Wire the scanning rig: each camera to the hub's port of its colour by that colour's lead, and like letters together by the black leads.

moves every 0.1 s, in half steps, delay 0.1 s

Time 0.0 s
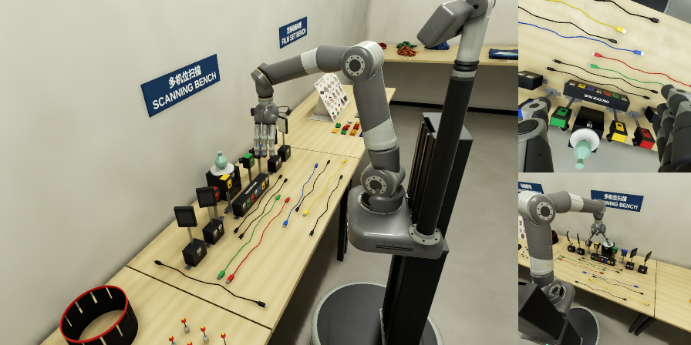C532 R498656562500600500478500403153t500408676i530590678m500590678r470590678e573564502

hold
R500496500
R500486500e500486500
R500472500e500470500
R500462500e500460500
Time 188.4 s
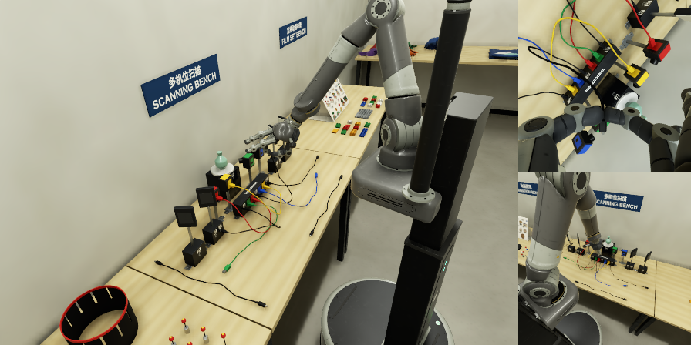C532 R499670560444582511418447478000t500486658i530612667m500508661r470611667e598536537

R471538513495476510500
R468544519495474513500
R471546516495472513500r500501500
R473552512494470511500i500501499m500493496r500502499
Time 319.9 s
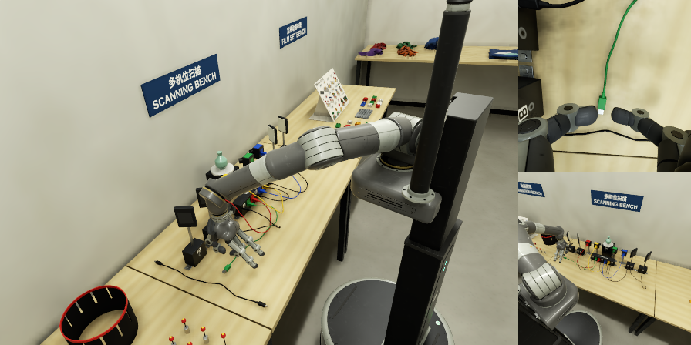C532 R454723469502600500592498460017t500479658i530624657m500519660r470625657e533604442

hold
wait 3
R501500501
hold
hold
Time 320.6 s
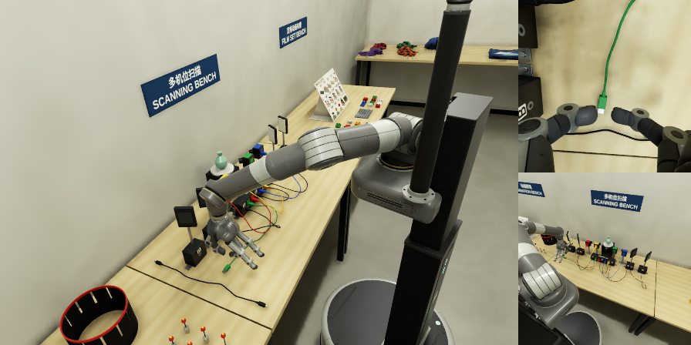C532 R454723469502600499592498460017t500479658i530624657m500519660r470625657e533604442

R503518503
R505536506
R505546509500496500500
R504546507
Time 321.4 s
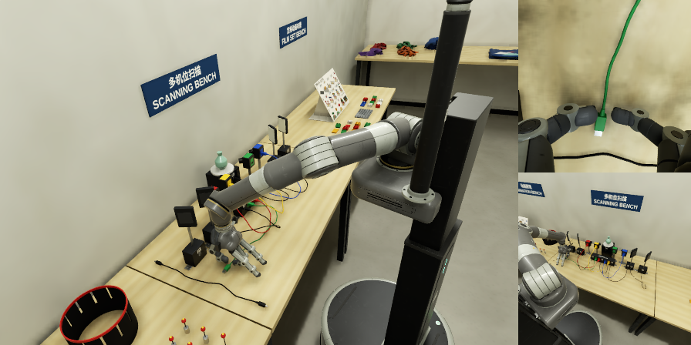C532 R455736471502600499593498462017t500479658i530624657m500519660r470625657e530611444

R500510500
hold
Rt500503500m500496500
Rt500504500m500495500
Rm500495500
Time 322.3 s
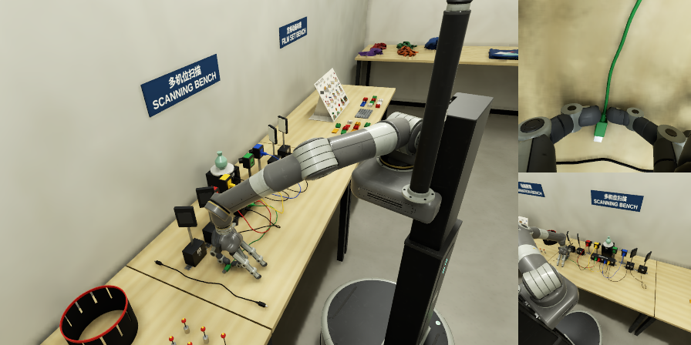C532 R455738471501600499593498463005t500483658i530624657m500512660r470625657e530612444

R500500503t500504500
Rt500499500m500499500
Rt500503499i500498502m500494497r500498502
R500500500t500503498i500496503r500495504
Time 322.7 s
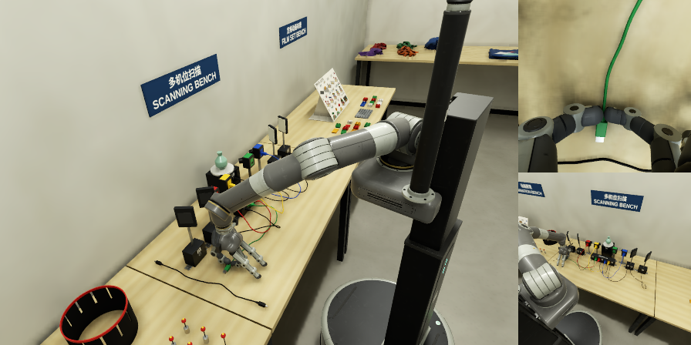C532 R455738471501600499593498463000t500486658i530624657m500509661r470625657e530612444

R500494500i500496504r500494505
R500484500i500496504r500495504
R500472500i500496504r500497503
R501470501r500498502e510484490
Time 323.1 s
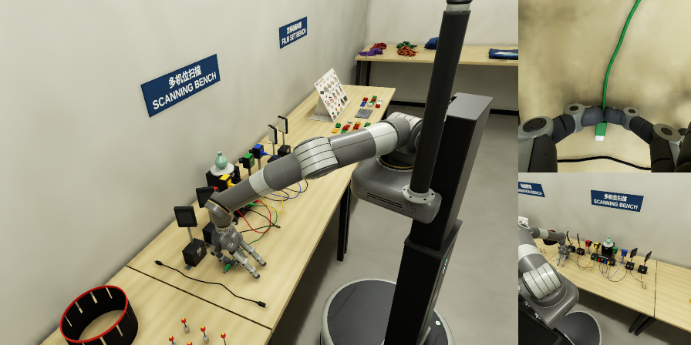C532 R455737471501600499593498463000t500486658i530621660m500508660r470619661e530611444

R501480501i500499500
hold
hold
Ri500499501
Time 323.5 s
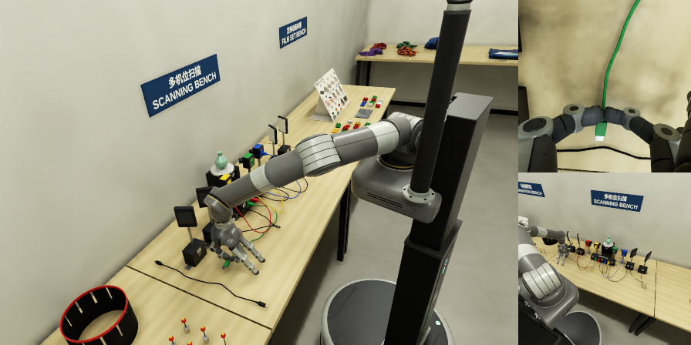C532 R455732471501600499593498463000t500486658i530618663m500508660r470618663e531609443

R504498499500498500500
R520496492500484500500
R542494486500468500500
R566492482500456500500
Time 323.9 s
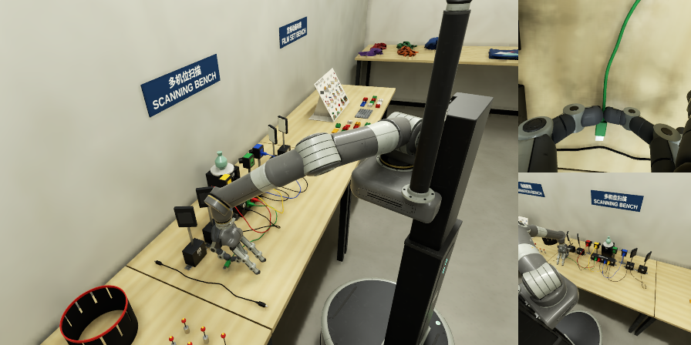C532 R457732470502600499595498467000t500486658i530617663m500508660r470617663e532607442

R581492482500446500500
R591496486501442499500
R598498491500440497500
R599498498500440497500
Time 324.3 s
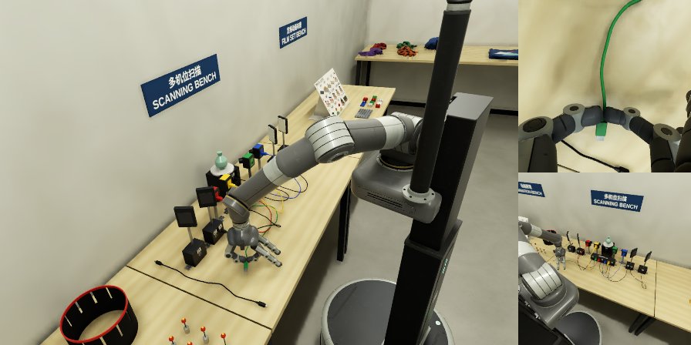C532 R474731467501600500600499507000t500486658i530617664m500508660r470617663e539594438

R597498508500442497500
R593498517500442497500
R587498528500442497500
R585498538500440497500
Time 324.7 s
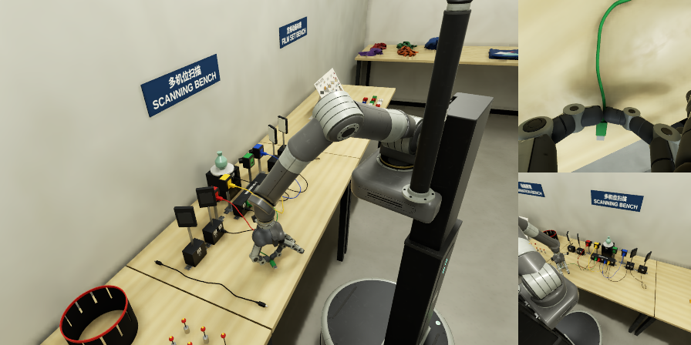C532 R495730468502600501586498551000t500486658i530617664m500508660r470617663e544580442

R583498548500440497500
R579496558500442497500
R571496562500444497500
R562496560499450499500
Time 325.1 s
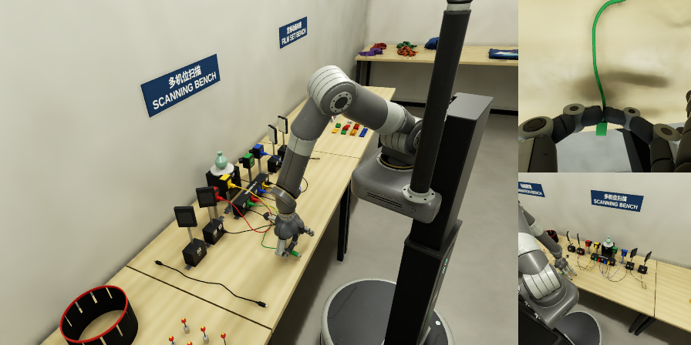C532 R514730478502600502554497584000t500486658i530617664m500508660r470617663e541568458

R550496557499456499500e483478596
R546496555500458497500e487484589
R545496557500458497500e491486599
R543494561500458497500
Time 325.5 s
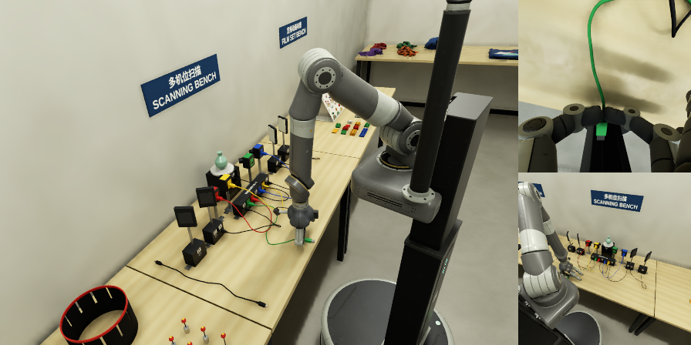C532 R526729491502600503520497598000t500486658i530617664m500508660r470617663e537562481

R544494568500454497500
R545492575500448497500
R545488584499444499500
R542486589500442500500
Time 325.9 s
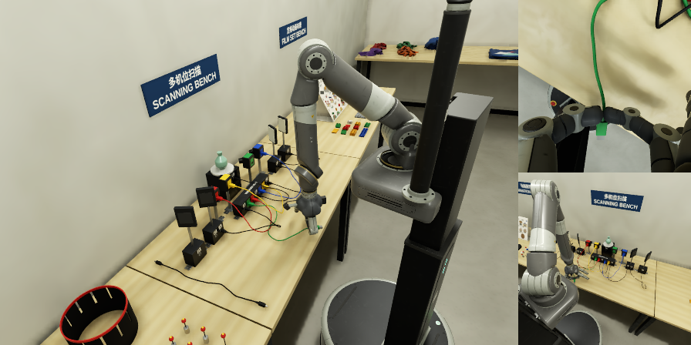C532 R536727507502600504483497598000t500486658i530617664m500508660r470617663e538560504

R537484589500442500500
R530482585501442499500
R522478586501442499500
R515474590501442499500
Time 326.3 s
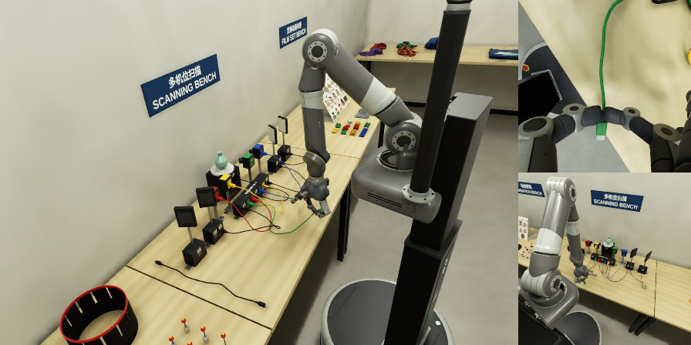C532 R544724526500600504441497580000t500486658i530617664m500508660r470617663e546556522

R507470592501442499500
R494466590501442499500
R483462587501442499500
R472458584500440500500
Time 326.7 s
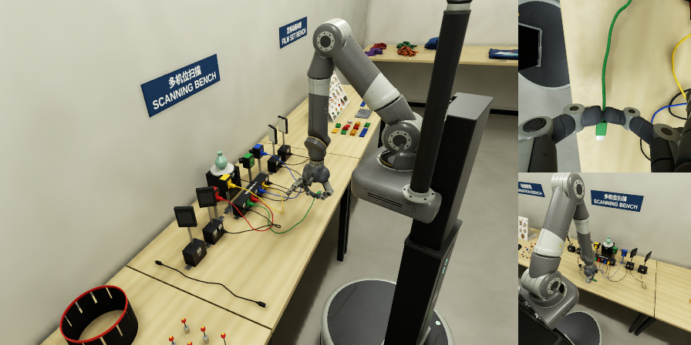C532 R545717546498600505411496545000t500486658i530617664m500508660r470617663e557550532

R462456579501440501500
R453458576501442501500
R442460570500442500500
R435466566500442500500
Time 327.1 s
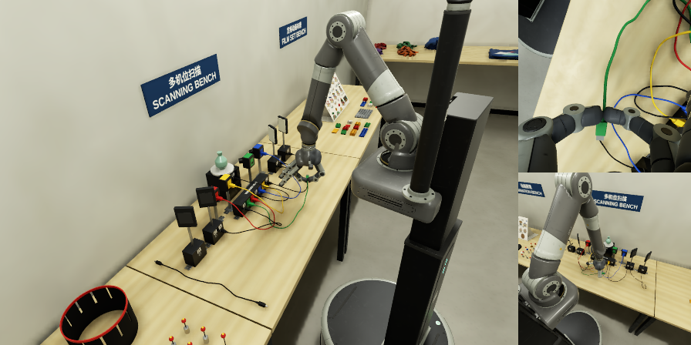C532 R537707564496600504400496500000t500486658i530617664m500508660r470617663e569547539

R429472561501442501500
R422476557501442501500
R419482551501442501500e505532553
R415490549500440503500e498542554
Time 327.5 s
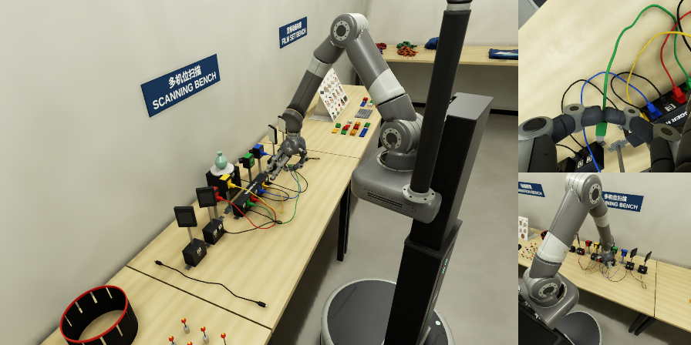C532 R521701578495600502410496456000t500486658i530617664m500508660r470617663e573550548

R418498547500442503500
R424504538501446501500
R432510533501452501500
R442514529500462503500
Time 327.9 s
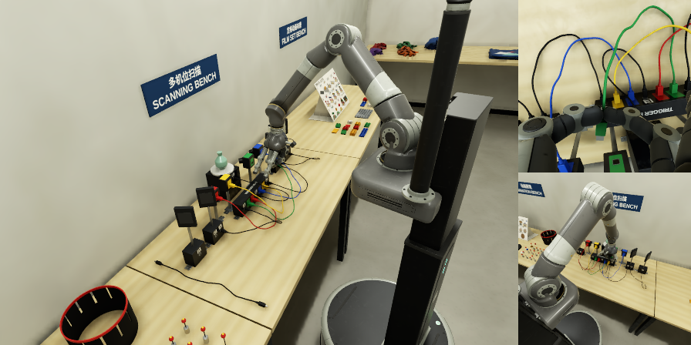C532 R503700588494600499439496421000t500486658i530617664m500508660r470617663e570560559

R452514525500472503500
R464512517501482501500
R477508508501490501500
R491504503
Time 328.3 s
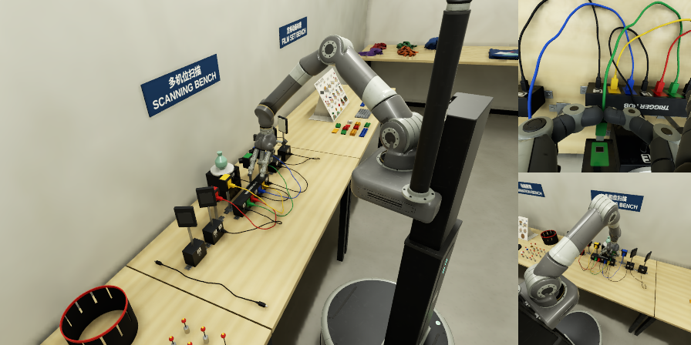C532 R492703594493600498459495409000t500486658i530617664m500508660r470617663e565570564

R499500501
hold
hold
hold
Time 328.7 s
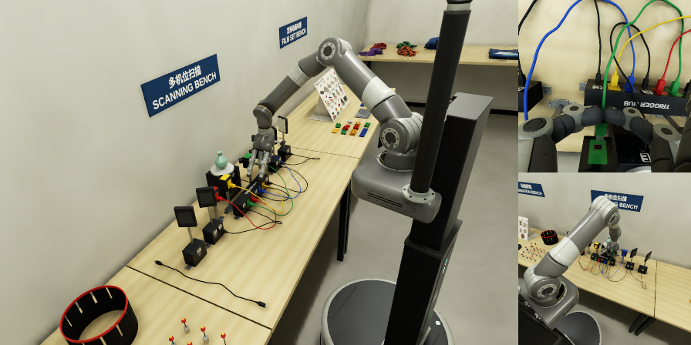C532 R491703594493600498460495408000t500486658i530617664m500508660r470617663e565571565

R491500505499502501500
R481500509497502503500
R481502512
R487504509
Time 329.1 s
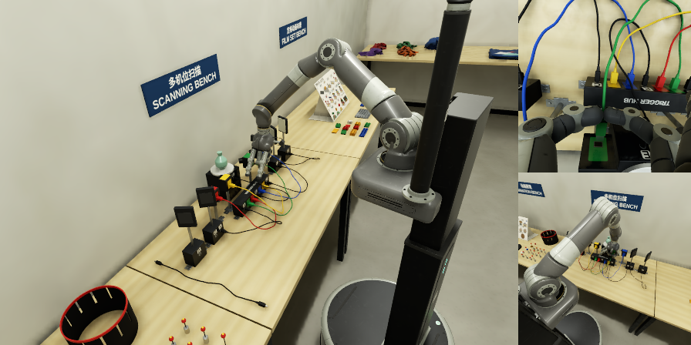C532 R489703595492600497459494409000t500486658i530617664m500508660r470617663e564572566

R488506505
R488504505
R487500507
R488498505
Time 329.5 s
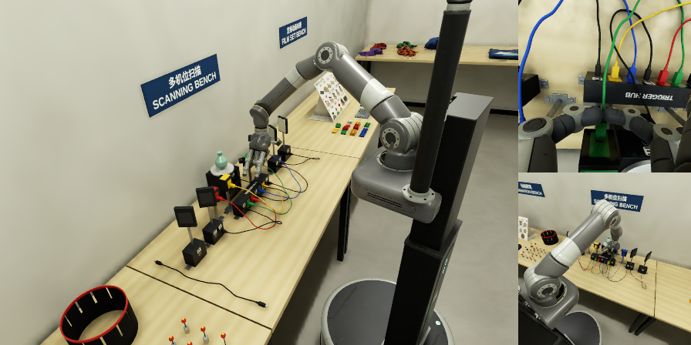C532 R486704597492600497459493409000t500486658i530617664m500508660r470617663e563575566

R493498504m500495497
hold
R497498500i500499500m500495497r500499501
Rt500504498i500498501m500494497
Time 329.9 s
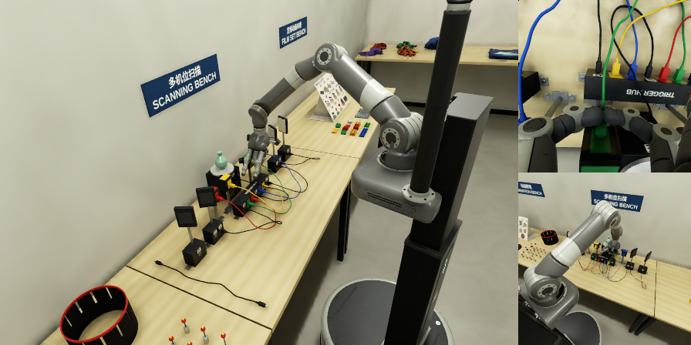C532 R485704598492600497459493409000t500486658i530617664m500507660r470617663e562576567

hold
R496500501t500505498i500498502m500492496r500500499
R486498505
R477498511t500506497i500497502m500491495r500499501
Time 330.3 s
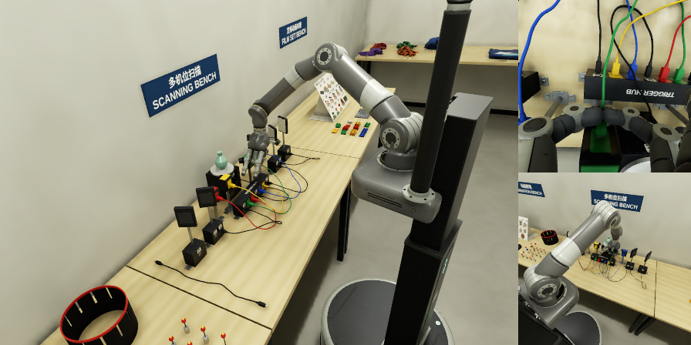C532 R485704598492600497459493409000t500486658i530615665m500507660r470616664e562576566

R470496515501500501500i500497502m500490494r500495504
R465496516t500507496i500497502m500489494r500493505
R471500510i500497502m500488493r500498501
Rt500508496i500497502m500487493r500498501
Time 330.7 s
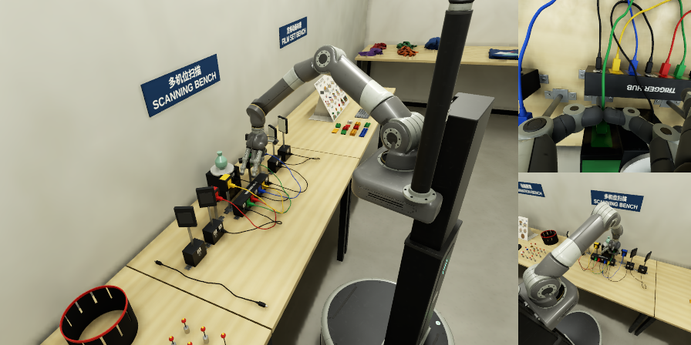C532 R483704599492600496458493410000t500486658i530611667m500507660r470612667e560578567

Ri500497502m500487492r500497502
Rt500509495i500497502m500486492r500495503
R477500511i500498501
R486500505t500506496i500503498m500491494r500502498
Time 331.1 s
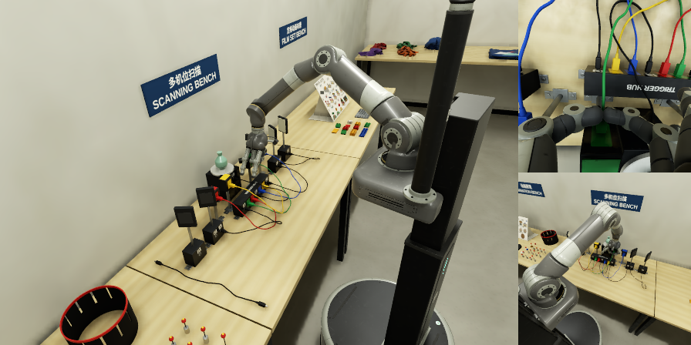C532 R483703599492600496458493410000t500486658i530608670m500508660r470609669e560578567

R494500500t500502499i500512492m500499498r500512492
R497502500t500493500i500516489m500511500r500515489
Rt500492500i500513490m500512500r500513490
R496500501t500492501m500512501
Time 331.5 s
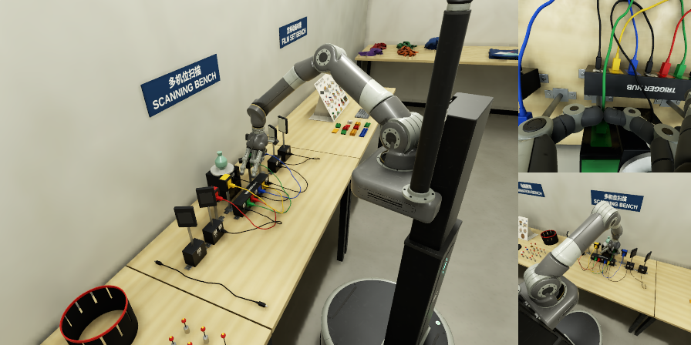C532 R483704599491600497458494409001t500485657i530618663m500509659r470618663e561577566

Rt500494501m500505501
Rt500495501m500501501
R501496499t500499500m500499500
R510476488500506500500t500501500
